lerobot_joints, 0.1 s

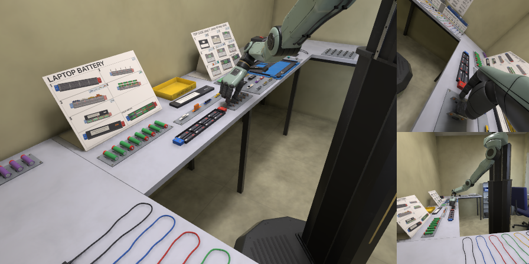R joints 92 43 33 37 -100 -129, 184 -543 788, 14 0 -99, 81 57 12, 3, tips 19 40 148, 21 72 150, 8 53 90, -14 48 80. Torso joints 673. Base. Camera 509 555 1334, -13 -84 -54, -99 16 -2
{"j1.pos": 91.7, "j2.pos": 43.4, "j3.pos": 33.0, "j4.pos": 37.1, "j5.pos": -100.5, "j6.pos": -129.3, "grip.pos": 3, "thumb_x.pos": 19.2, "thumb_y.pos": 40.4, "thumb_z.pos": 148.4, "index_x.pos": 21.1, "index_y.pos": 72.3, "index_z.pos": 150.0, "middle_x.pos": 8.0, "middle_y.pos": 52.7, "middle_z.pos": 89.6, "ring_x.pos": -13.5, "ring_y.pos": 48.4, "ring_z.pos": 79.7, "t1.pos": 673.2, "forward.pos": 0.0, "left.pos": 0.0, "turn_left.pos": 0.0}

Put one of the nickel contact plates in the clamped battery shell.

{"j1.pos": 91.7, "j2.pos": 43.1, "j3.pos": 33.6, "j4.pos": 37.1, "j5.pos": -100.7, "j6.pos": -129.2, "grip.pos": 3, "thumb_x.pos": 19.2, "thumb_y.pos": 40.2, "thumb_z.pos": 148.4, "index_x.pos": 20.7, "index_y.pos": 72.7, "index_z.pos": 150.1, "middle_x.pos": 8.0, "middle_y.pos": 52.8, "middle_z.pos": 90.1, "ring_x.pos": -13.8, "ring_y.pos": 48.3, "ring_z.pos": 80.3, "t1.pos": 673.2, "forward.pos": 0.1, "left.pos": 0.0, "turn_left.pos": 0.0}
